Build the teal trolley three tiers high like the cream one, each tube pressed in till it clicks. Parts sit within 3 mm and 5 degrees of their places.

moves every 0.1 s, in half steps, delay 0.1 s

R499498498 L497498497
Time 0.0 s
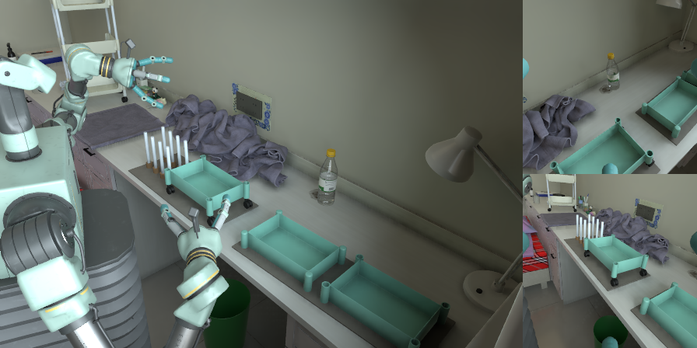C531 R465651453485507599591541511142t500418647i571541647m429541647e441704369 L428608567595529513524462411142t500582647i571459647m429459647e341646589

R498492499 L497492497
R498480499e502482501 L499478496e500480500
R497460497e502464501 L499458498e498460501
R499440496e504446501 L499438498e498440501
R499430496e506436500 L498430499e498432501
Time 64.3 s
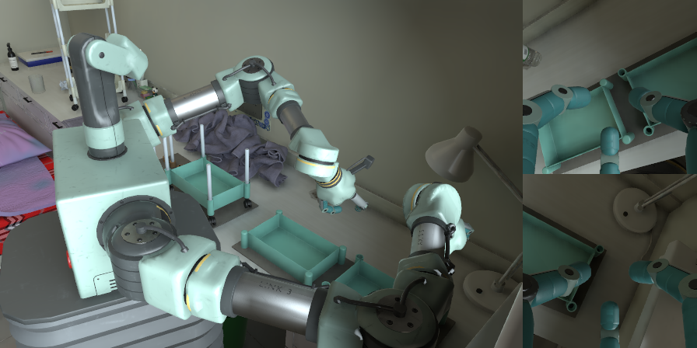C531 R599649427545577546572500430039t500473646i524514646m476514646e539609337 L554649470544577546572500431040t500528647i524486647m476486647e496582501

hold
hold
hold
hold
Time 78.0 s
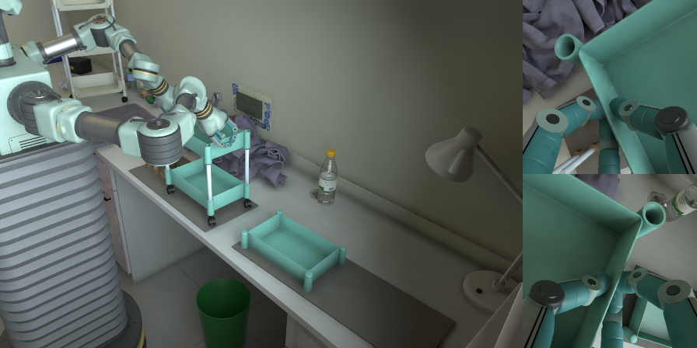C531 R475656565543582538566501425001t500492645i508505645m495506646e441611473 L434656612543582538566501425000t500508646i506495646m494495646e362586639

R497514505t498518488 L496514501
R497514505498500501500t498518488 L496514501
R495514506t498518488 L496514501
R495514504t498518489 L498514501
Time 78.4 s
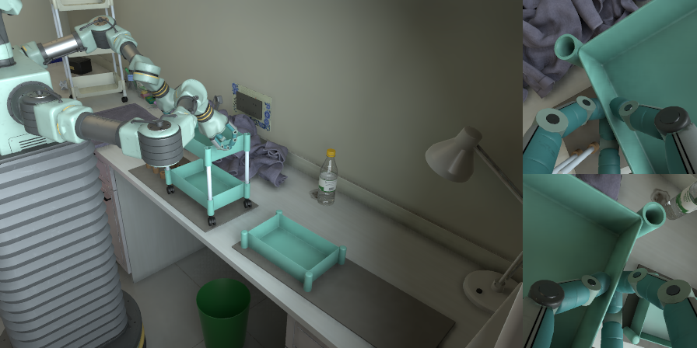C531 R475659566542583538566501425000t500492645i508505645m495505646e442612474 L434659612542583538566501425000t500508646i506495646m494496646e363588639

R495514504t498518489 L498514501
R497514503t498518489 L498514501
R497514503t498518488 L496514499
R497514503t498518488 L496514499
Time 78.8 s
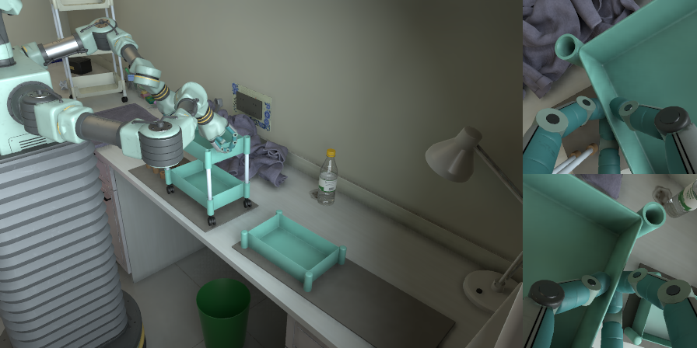C531 R475661566542583537566501425000t500492645i508505645m495505646e442613474 L434661613542583538566501425000t500508646i506495646m494496646e363590639

R495514504t498518488i496487494 L496514499
R495514504t498518489 L496514499
R495512504t498518489 L496510501
Rt498518489
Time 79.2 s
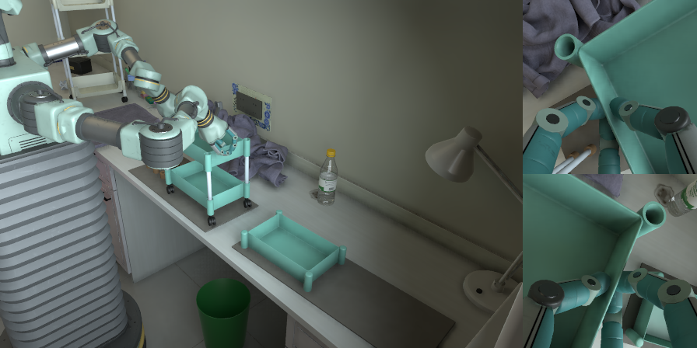C531 R475664566542583537566501425000t500492645i508505644m495505646e442614474 L434664613542583537566501425000t500508646i506495646m494496646e364592639

Rt498518489
Rt498518489 L498500499
Rt498518489
Rt498518489
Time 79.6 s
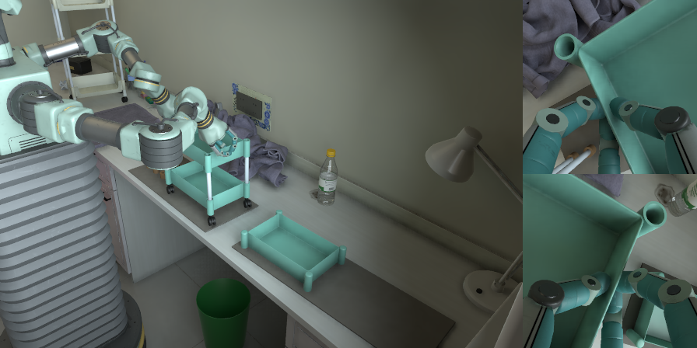C531 R475664565542583537566501425000t500492645i508505644m496505646e442614474 L434664613542583538566501425000t500508646i506495646m494495646e364592639

Rt499514492i495493497m510491493 Lt500485491i490509493m508512494
R497502503t500505498i499497499m503496498 Lt500495497i497505498m503504498
Rt500499500i501500500m499500500 L496502501t500501500i501500500m499500500
R497498503t500498500i502500500m498500500 L496498501t500502500i502500500m498499500
R497490503t500496500i503501500m497501500 L496490501t500503500i503499500m497499500
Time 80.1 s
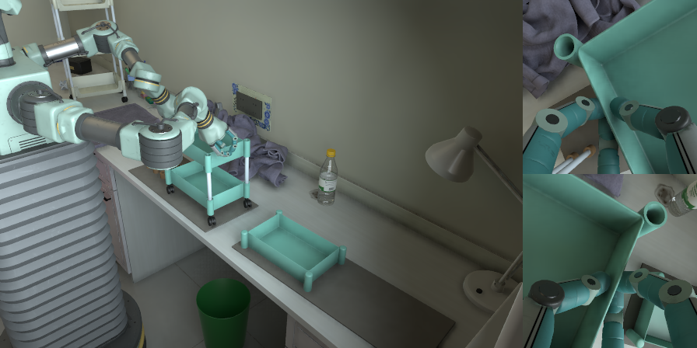C531 R475664566542583537566501425003t500492646i509507645m495507646e442614474 L434664612542583538566501425002t500509646i507494647m493494647e364592639

R497464503t500496500i504501500m496501500 L496468501t500504500i504499500m496499500
R497432505t500487500i514506501m484506500 L495440504t500512500i513495500m488495500
R492396509t500479501i524512501m474511499 L484418515t500516500i520491499m481491499
R482380518501502502500t500474501i527515501m471513499 L466414533i517492499m485493500
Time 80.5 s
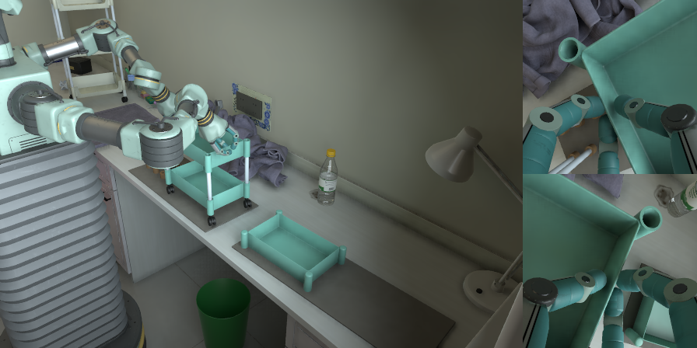C531 R475661566541583537566501425013t500486646i514509645m490509646e442613474 L434661613542583537566501425012t500515647i511492647m489492646e363590639

R460406547498512507500i517509501m481509500e523452564 L443436561501500498500i508496500m492496500e446460558
R437444581496522514500t500489500i506503501 L423466583503500497500i501499500e430478581
R418482610493530519500m498501501 L411490600
R409498623494534521500 L405502608503500497500
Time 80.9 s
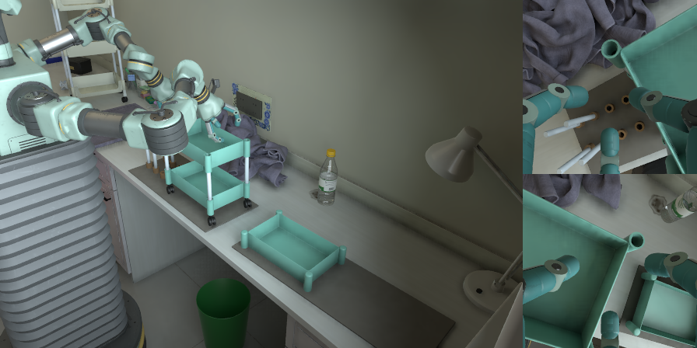C531 R469646573540585534561503421066t500460647i537521647m464521646e446604487 L426650621543582538566501425041t500528647i525485646m475486646e352582650

R405504624494534523500i499500500 L403504608503500497500i499501500
R403506623494534523500 L402506606503500497500
R402506621494534523500 L401504602503498497500
R402506621494534523500 L401504602503498497500
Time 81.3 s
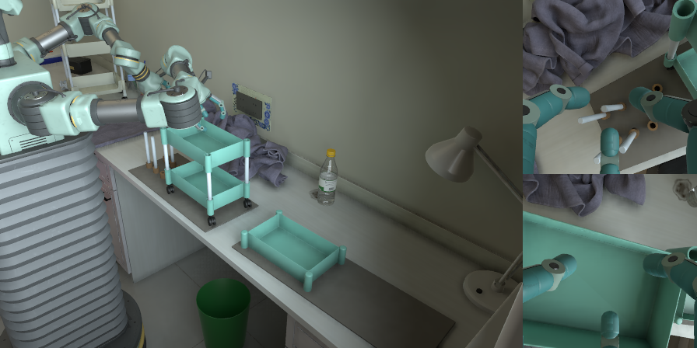C531 R457647590536590525547506412066t500459647i536520647m464521647e449601507 L413651636544581539566501425041t500528647i524486646m475486646e341581661

R403506623496534522500 L402504604503498497500
R403508625494534523500 L402506606503500495500
R403512625494536523500 L404506606503500495500
R407520622495538525500 L402506606
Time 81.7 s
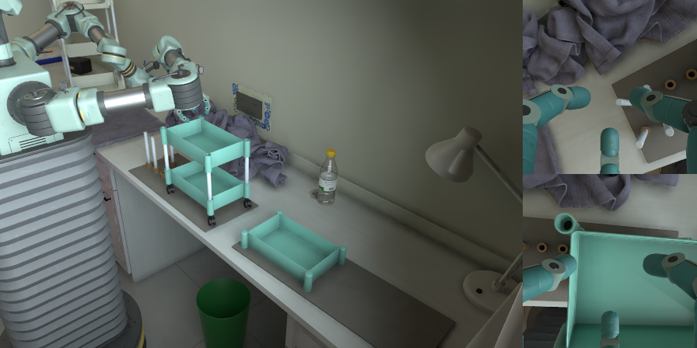C531 R442648609528595516529508405066t500459647i535521647m464521647e447600533 L399652652546579541566501425040t500528647i524486646m475486646e322582673

R409534615494536523500 L404504606503500497500
R415550609494536523500 L404504604503500497500
R421572599496534522500e436568621 L405504601505500496500
R429590590496532522500 L405504601
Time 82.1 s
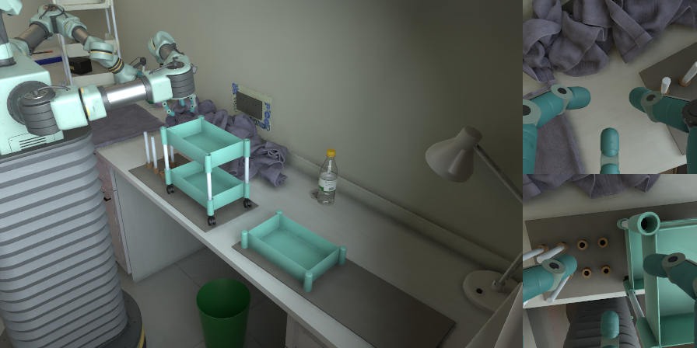C531 R426654629517598507506506400066t500459647i535521647m464521647e435604561 L382653671548577542566500425040t500528647i524486646m475486646e293588682

R437606581496532522500 L405504601503500497500
R443612575496532522500 L407504601503500497500
R448606565496530520500 L417504592503500495500
R458590554496526516500 L429504575
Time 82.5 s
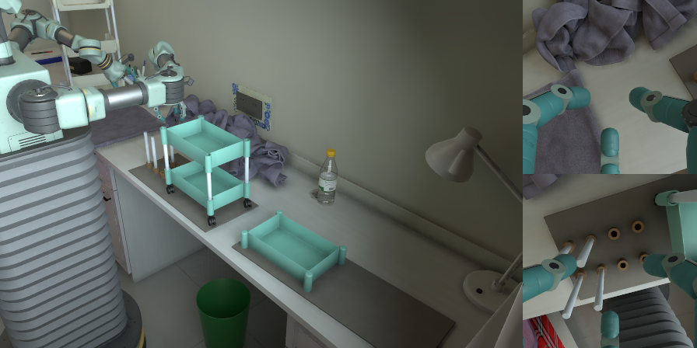C531 R415671643506600502488502401066t500459647i535521647m464521647e425618574 L367654688549576543566500425040t500528647i524486646m475486646e270594682

R470560534499518511500 L454502549
L476498524502500499500
hold
hold
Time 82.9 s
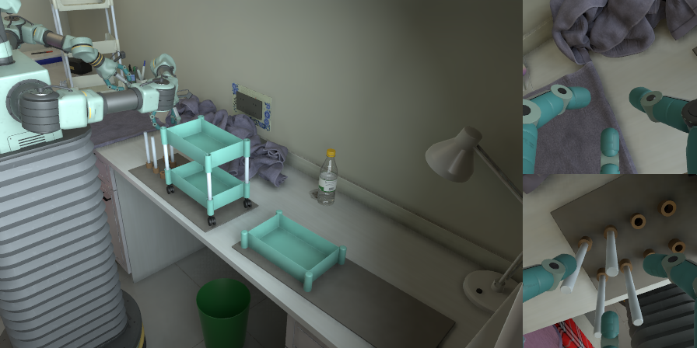C531 R410680649500600500479500402066t500459647i535521647m464521647e420623578 L359655696550575543566499425040t500528647i524486646m475486646e262597680

hold
hold
hold
hold
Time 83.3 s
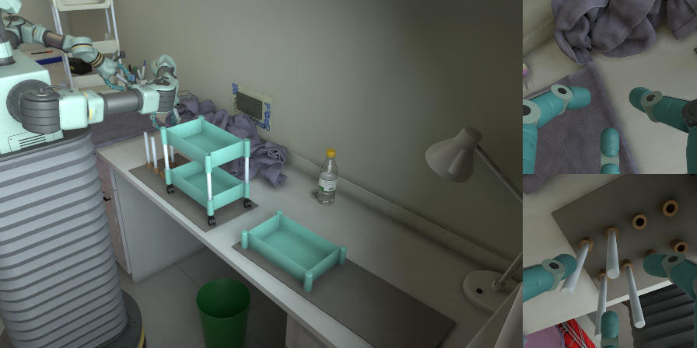C531 R411681649500600500478500402066t500459647i535521647m464521647e420623578 L359655696550575544566500425040t500528647i524486646m475486646e261597680

R501496496 L500498494
hold
hold
hold
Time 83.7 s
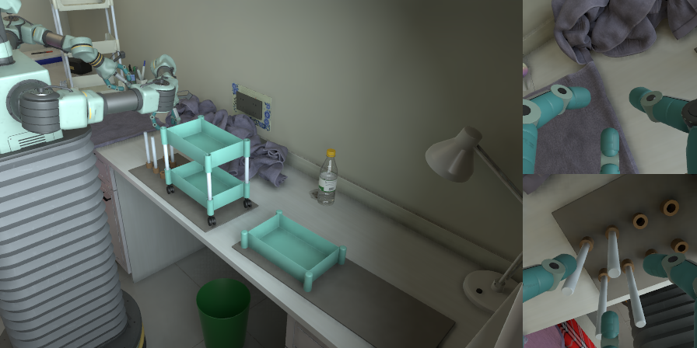C531 R411681649500600500478500402066t500459647i535521647m464521647e420623578 L359655696550575544566500425040t500528647i524486646m475486646e261597680

hold
L499496496
hold
R500522494t500509500i492495500m508496500
R500566492t500512500i489494500m511494500
R501612489t500512500i489494500m511494500
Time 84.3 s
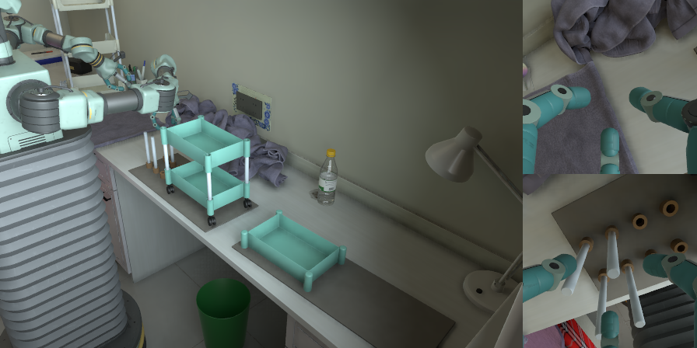C531 R411681649500600500478500402064t500460647i534520647m465520647e420623578 L359655696550575544566500425040t500528647i524486646m475486646e262597680

R502640491499500498500t500513500i489493500m511493500
R500638494t500512500i489493500m511493500e462590505
R499620496t500513500i489493500m511493500e461574508 Le506494500
R497584497t500512500i489494500m512493500e469550509
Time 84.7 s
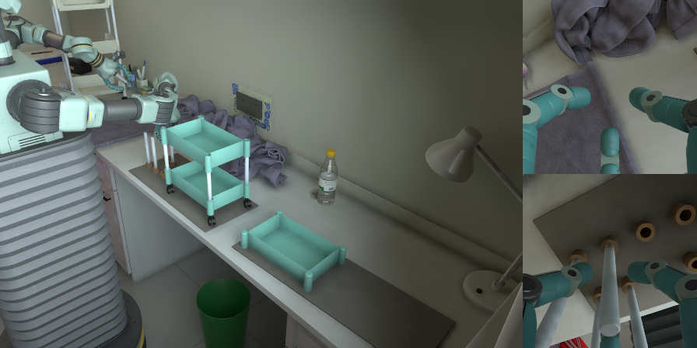C531 R411702648500600500478500402028t500479647i519511647m480511647e415638578 L360655696550575544566500425040t500528647i524486646m475486646e262597680

Rt500508497i490494495m510494495e483520507
R499512496t500503499i496498499m503498499
R500500494t500505498i493496497m506497497
R500498494t500513494i484491491m515492492
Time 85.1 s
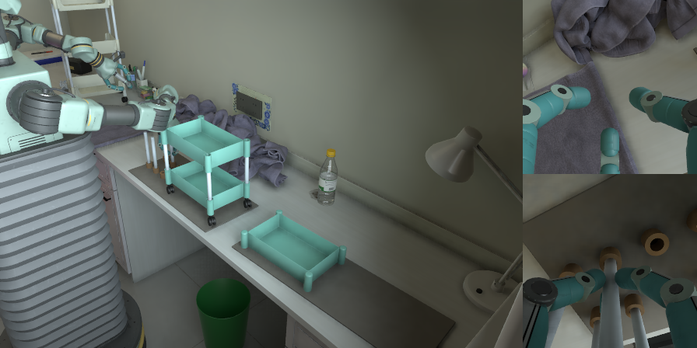C531 R411710648501600500478500402011t500487646i512507646m489506646e414640578 L359655695550575544566500425040t500528647i524486646m475486646e262597680

Rt500522487i473484480m526485481
R499498496t500526483i469482473m530483475
Rt500523485i471484476m528485478
Rt500522486i473485478m526486480
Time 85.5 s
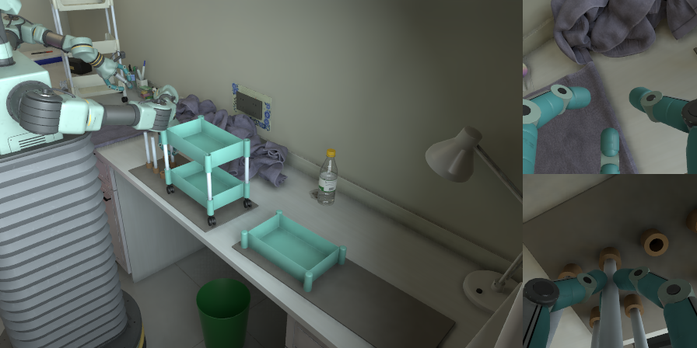C531 R411710648501600500478500402007t500489646i511506646m490505645e415640578 L360655696550575544566500425040t500528647i524486646m475486646e262597680

Rt500521488i474485480m525486482
Rt500520488m524487482
Ri475486481
Rt500519488m523487483
Rt500519489i476486482m523488484
R499494496t500518489i477487483m522488484
R498468494
R500436494m522488485
R504396493t500513493i483490489m516492491
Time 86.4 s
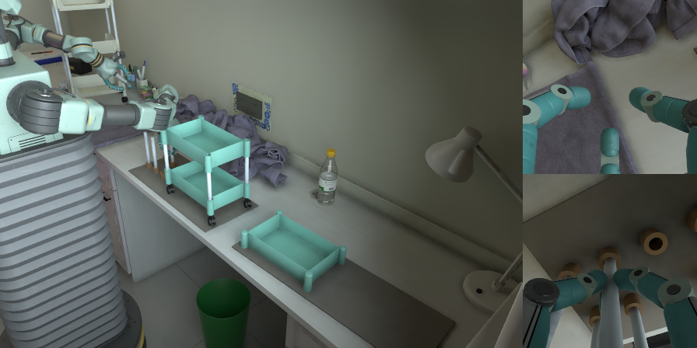C531 R411708648501600500478500402007t500489646i511506646m490505645e415639578 L359655696550575544566500425040t500528647i524486646m475486646e262597680

R511370486i484490489m515492491
R522356475500498500500
R533354463i484490490
R543356456499496502500
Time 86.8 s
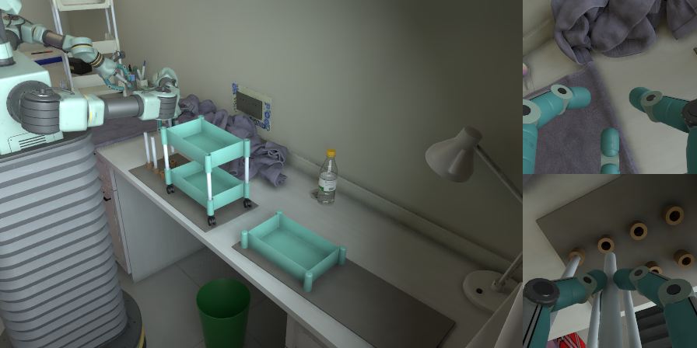C531 R413689646501600500479501402008t500488646i511506646m490505646e421629576 L359655696550575544566500425040t500528647i524486646m475486646e262597680

R548360450499496502500
R550360450499494502500t500512494i484491490
R549362448m514493492
R551360447500496500500e528412460
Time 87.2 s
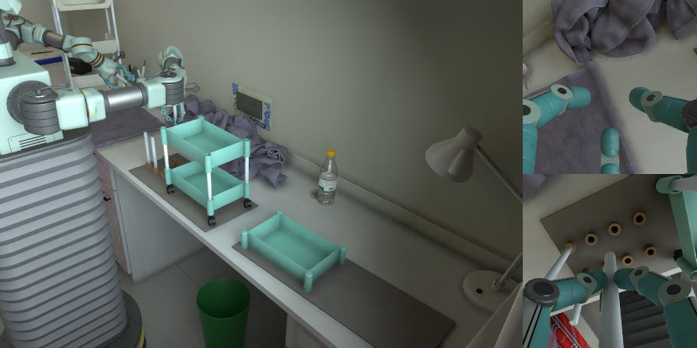C531 R422665638500600500481500402008t500488646i511506646m490505646e430610568 L360655696550575544566500425040t500528647i524486646m475486646e262597680

R551362447500496500500i485491490
R555364446500496500500t500511494i485491491m513493492
R560372441500494500500i486491491
R573394428m513493493
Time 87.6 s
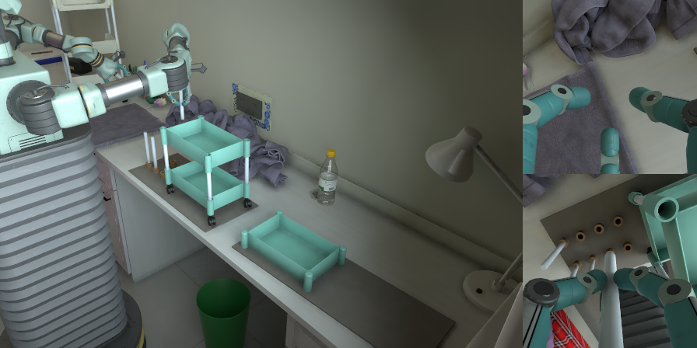C531 R430644631500600500484500401008t500488646i511506646m490506646e434596561 L359655696550575544566500425040t500528647i524486646m475486646e262597680

R588420416500496500500
R601452403500496500500
R607474397500496500500
R610490392498494501500m512494493
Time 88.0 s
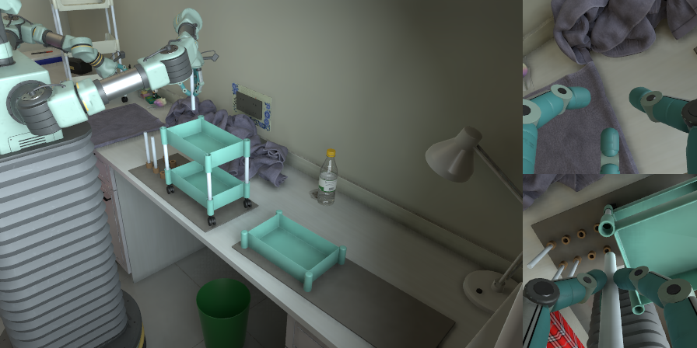C531 R442634620500600500486500401008t500488646i511506646m490506646e438589552 L359655696550575544566500425040t500528647i524486646m475486646e262597680

R612496392t500510495i486492492e530502418
R612498392498496501500
R610498392500496500500i487492492
R610498392500496500500
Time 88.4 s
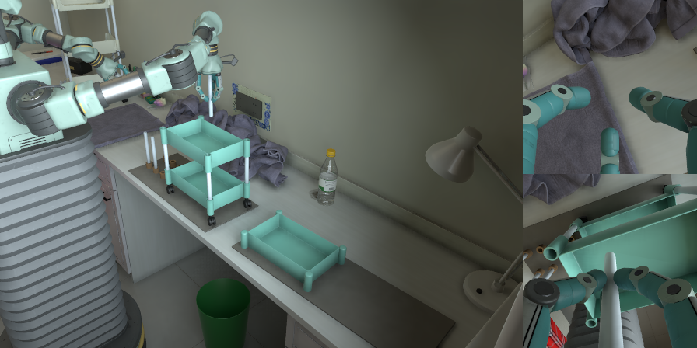C531 R460634603500600499488499401008t500488646i511506647m490506646e443588538 L360655696550575544566500425040t500528647i524486646m475486646e261597680

R612498394500496500500
R612498394500496500500
R609500395500496500500m511494494
R592508410
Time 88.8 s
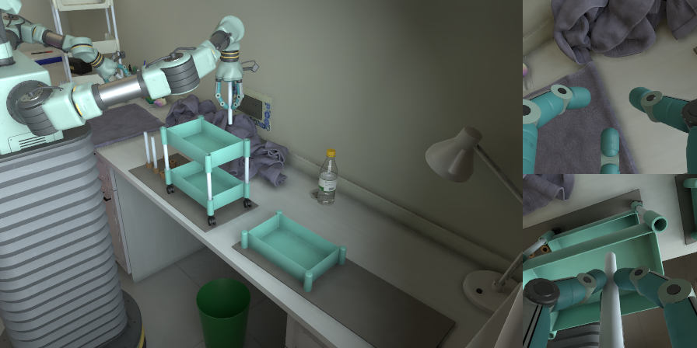C531 R478634587499600500490499400008t500488646i511506647m490506646e446588527 L359655695550575544566500425040t500528647i524486646m475486646e261597680

R573518428499496498500
R543518454
R522512475
R505504490
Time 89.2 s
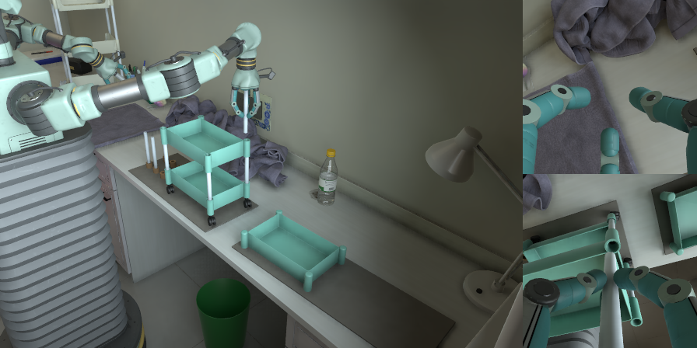C531 R489637577499600499492499400008t500488646i511506647m490506646e447589522 L360655695550575544566500425040t500528647i524486646m475486646e261597680

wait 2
Rt500509495
hold
R498500499
R496518499
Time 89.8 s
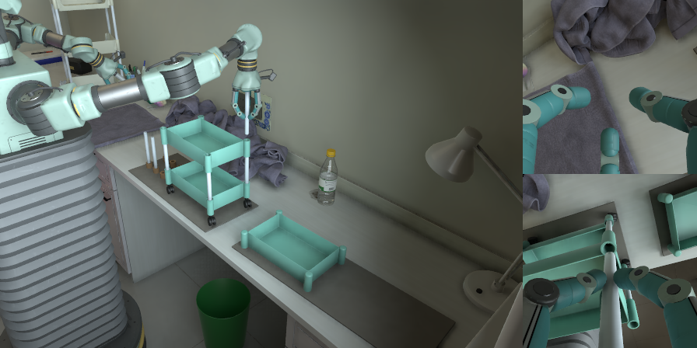C531 R490637576500600499492499400008t500488646i511506647m489505646e447589521 L360655695550575544566500425040t500528647i524486646m475486646e261597680

R496536501502500499500
R496544501t500511494
R498538499
R498524499
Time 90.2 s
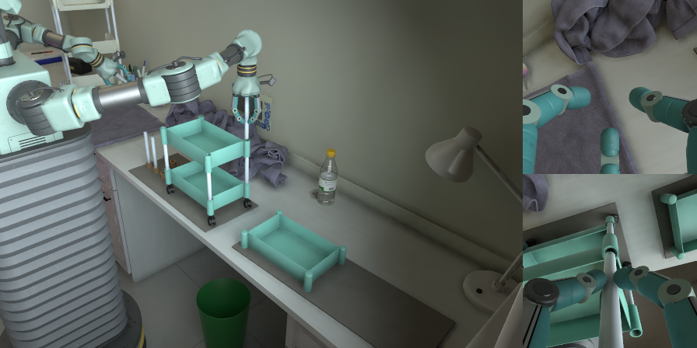C531 R490643577500600500492500400008t500488646i511506647m489506646e448593520 L360655696550575544566500425040t500528647i524486646m475486646e261597680

R497512497i486492491m512494493
hold
hold
hold
R498512499
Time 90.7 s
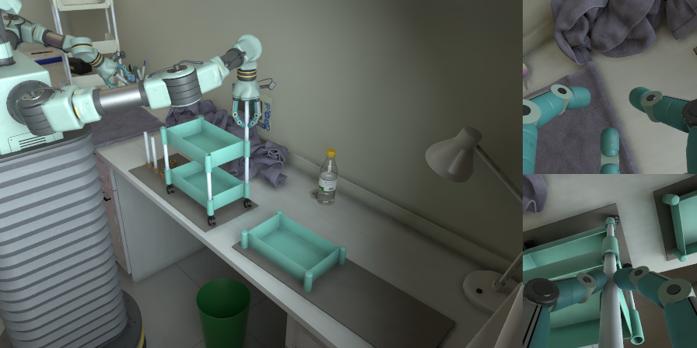C531 R490645577500600500492500400008t500488646i511506646m490506646e448594520 L360655695550575544566500425040t500528647i524486646m475486646e261597680

R499526498
R499536498
R499536496
R497530497
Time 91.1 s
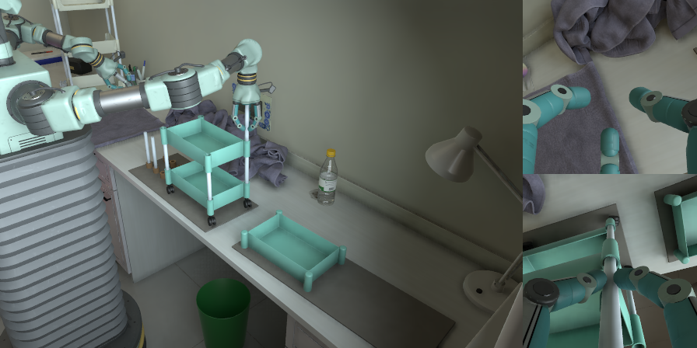C531 R490649577500600500492500400008t500488646i511506646m490506646e448596520 L360655695550575544566500425040t500528647i524486646m475486646e261597680

R497526497
R497526497t500513493i483490489m515492491
R499528496t500515491i480488486m517490489
Rt500518490i477487484m520489487
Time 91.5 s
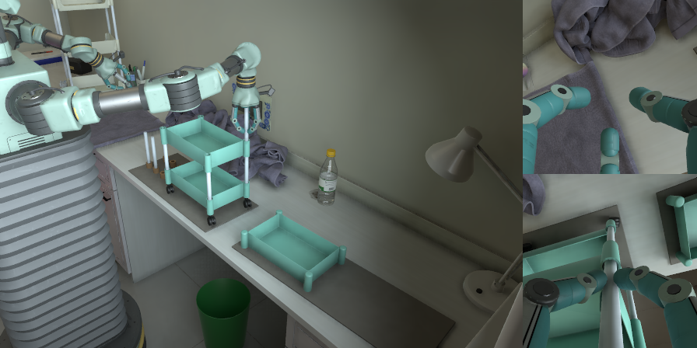C531 R489650577501600501492501400008t500489646i511506646m490505646e449598519 L359654695550574544566500425040t500528647i524486646m475486646e262597680

Rt500517490m522488484
Rt500518490i476487483
R502526493m523487484
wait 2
R502510493t500509495i487493492m512493492
R502494493t500499500i499500500m501500500
